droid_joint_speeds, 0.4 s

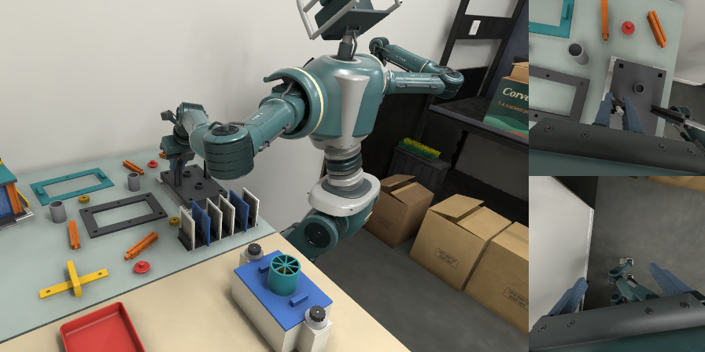R joints 88 144 -68 137 -73 103 -104, 102 -469 217, 0 0 -100, -98 -18 0, 110. L joints 92 107 -104 140 -108 59 -160, 319 361 99, 40 -11 -91, -27 -96 0, 18. Torso joints 381. Base. Camera -401 967 613, 49 -72 -49, -79 -60 11

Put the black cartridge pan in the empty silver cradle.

[0.00, 0.00, 0.00, 0.00, 0.00, 0.00, 0.00, 0.00, -0.02, -0.01, -0.03, -0.01, -0.04, -0.04, 0.01, 1.00, 0.000, 0.000, 0.000, 0.000]
